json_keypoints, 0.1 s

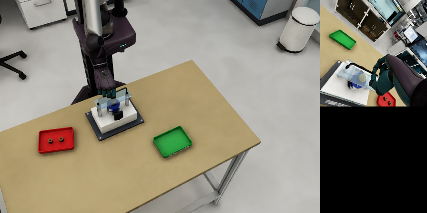R 518 -108 180, 12 -7 -99, 99 -1 12, 0, tips 18 38 105, 20 52 107, 7 45 63, -10 43 56, -22 42 51. Base. Camera 1347 -325 1255, -52 29 -80, 43 90 5
{"arm": {"points": [502.9, -99.7, 299.2, 507.7, -107.7, 179.1, 527.5, -107.8, 181.6], "thumb": [17.8, 38.0, 105.4], "index": [19.9, 51.9, 106.7], "middle": [6.6, 45.0, 62.6], "ring": [-10.2, 43.5, 56.2], "little": [-22.0, 41.6, 50.7]}, "base": [0.0, 0.0, 0.000]}

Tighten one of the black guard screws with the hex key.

{"arm": {"points": [492.0, -98.3, 299.2, 495.4, -106.9, 179.2, 515.2, -110.1, 181.7], "thumb": [20.4, 48.9, 99.5], "index": [22.1, 40.9, 99.7], "middle": [6.6, 45.0, 62.5], "ring": [-10.3, 43.7, 56.1], "little": [-21.6, 41.6, 50.7]}, "base": [-0.1, 0.1, 0.000]}
